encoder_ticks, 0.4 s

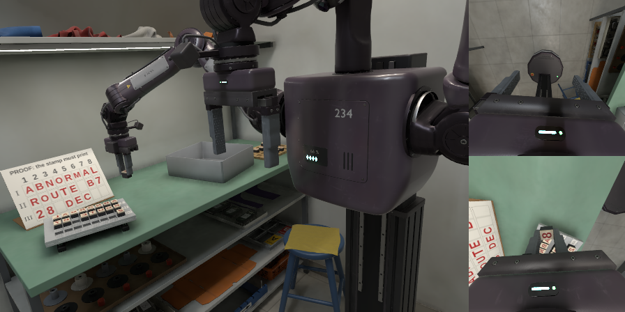R joints -16 134 -42 77 -33 53 -106, 324 -702 150, 0 0 -100, -37 93 0, 26. L joints 166 9 -124 105 -49 68 -172, 375 6 344, 0 0 -100, 0 -100 0, 110. Torso joints 667. Base. Camera 669 361 469, -59 -76 -27, -77 63 -8
1862,3569,1573,2919,1672,2654,840,26,3938,2154,634,3240,1492,2817,89,110,667,0,0,2048

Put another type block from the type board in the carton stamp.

1857,3578,1632,2948,1630,2632,934,20,3937,2154,633,3240,1492,2817,88,110,667,0,0,2048
